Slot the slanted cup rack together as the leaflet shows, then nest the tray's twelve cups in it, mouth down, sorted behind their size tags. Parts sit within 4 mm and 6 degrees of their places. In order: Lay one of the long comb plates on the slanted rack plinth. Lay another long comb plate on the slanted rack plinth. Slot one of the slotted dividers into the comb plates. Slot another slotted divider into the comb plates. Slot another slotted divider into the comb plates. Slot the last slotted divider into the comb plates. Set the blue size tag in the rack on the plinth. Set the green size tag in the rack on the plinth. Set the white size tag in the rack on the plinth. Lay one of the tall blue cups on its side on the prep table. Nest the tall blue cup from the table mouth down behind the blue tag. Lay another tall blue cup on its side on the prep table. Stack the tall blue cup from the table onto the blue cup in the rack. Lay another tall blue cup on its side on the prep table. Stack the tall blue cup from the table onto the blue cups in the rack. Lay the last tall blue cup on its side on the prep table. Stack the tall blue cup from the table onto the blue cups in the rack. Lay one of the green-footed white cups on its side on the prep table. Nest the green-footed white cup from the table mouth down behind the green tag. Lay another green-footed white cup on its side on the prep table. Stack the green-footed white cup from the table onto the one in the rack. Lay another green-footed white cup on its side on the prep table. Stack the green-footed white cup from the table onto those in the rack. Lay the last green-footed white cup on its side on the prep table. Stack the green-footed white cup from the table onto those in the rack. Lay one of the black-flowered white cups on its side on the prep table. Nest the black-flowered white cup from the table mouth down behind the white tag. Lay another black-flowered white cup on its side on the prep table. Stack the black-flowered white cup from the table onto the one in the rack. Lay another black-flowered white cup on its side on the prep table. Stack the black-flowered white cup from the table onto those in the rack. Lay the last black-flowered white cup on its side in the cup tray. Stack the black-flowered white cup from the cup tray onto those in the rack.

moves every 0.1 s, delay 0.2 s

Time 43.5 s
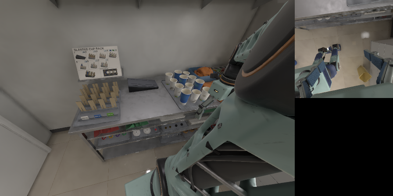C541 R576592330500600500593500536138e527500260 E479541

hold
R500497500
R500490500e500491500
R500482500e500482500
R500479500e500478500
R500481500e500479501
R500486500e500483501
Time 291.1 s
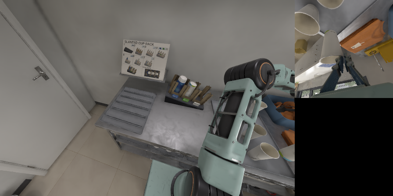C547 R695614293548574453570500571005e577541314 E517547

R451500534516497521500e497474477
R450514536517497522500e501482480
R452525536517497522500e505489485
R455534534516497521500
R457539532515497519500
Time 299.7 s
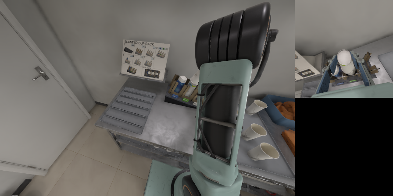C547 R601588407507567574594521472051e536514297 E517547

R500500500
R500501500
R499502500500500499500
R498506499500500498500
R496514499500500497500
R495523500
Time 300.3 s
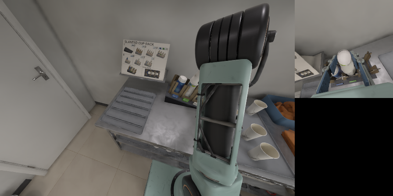C547 R601590407507567574594521472051e535514298 E517547

R493531501500500498500
R493534502
R493532502
R495528501e498510512
R496524501
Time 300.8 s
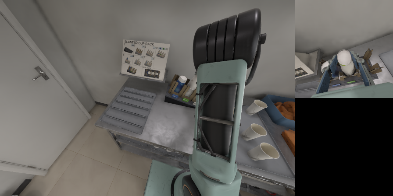C547 R598603407510566574594517472051e535516300 E517547

R495522501
R495522501
R495523502
R496519502
R497516502
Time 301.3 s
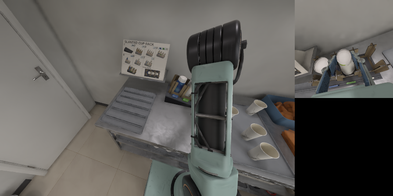C547 R595615408510566575594517472055e535520306 E517547

R498511502499500500493
hold
hold
hold
hold
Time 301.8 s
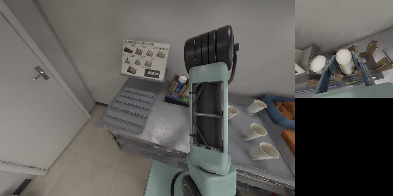C547 R595619408510566575594517472056e534522308 E517547

hold
hold
R498505501
R498507502
R497512503
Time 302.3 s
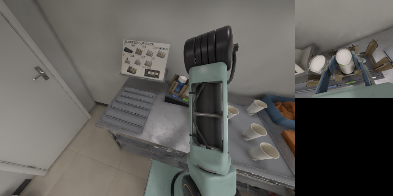C547 R594620408510566574594517472057e534522308 E517547

R496516504
R496517504
R497514504
R497511503
hold
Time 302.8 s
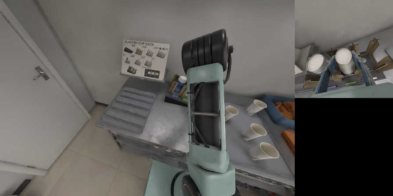C547 R594623409510566575594517472059e534525311 E517547

hold
R497509503498499500524
hold
hold
hold
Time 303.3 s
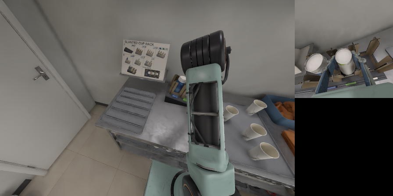C547 R594625409510566575594517472061e534525311 E517547

hold
hold
R500500500
hold
R501496499
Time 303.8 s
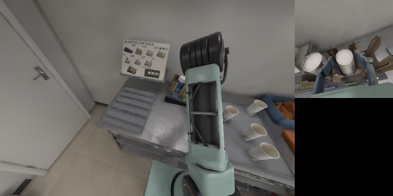C547 R593626409510567574595517472083e534526311 E517547

R502491499501500500500
R504482498
R506473498
R510470495500502503500
R514474492500505507500
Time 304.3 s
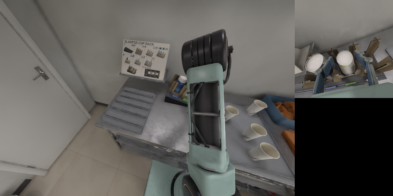C547 R594622409510566575595517472083e534524309 E517547

R518484487500510512500
R523495483500514518500
R525502480499516523500e517502502
R527506479499517525500e518505505
R526507479499517525500
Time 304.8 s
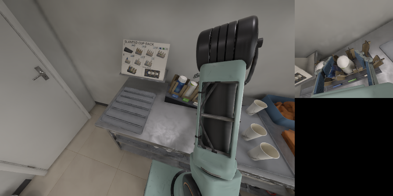C547 R602611404509567573585533460083e540518303 E517547

R527506479499518525500
R527506479499518525500
R527507479499518525500
R526506478499517525500
R527506478499517525500
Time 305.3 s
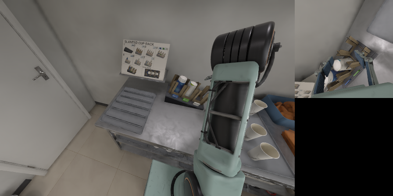C547 R617614392500571571545563437083e551520305 E517547

R527506478499518526500
R526506479499518525500e527513504
R526506479499518525500
R527506479499518525500
R528506479499518525500
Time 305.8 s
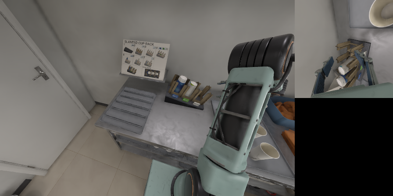C547 R631617381489570571489570430083e566526306 E517547

R527506479499517525500
R526506479499517525500
R527505479499518525500
R526505479499518524500e527517493
R526506479499518524500
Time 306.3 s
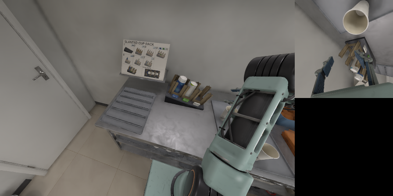C547 R646621369481564574437550440083e583534304 E517547

R526506480499517524500
R526505480500517523500
R520504484500514519500
R514503489500510513500
R507502494500505507500
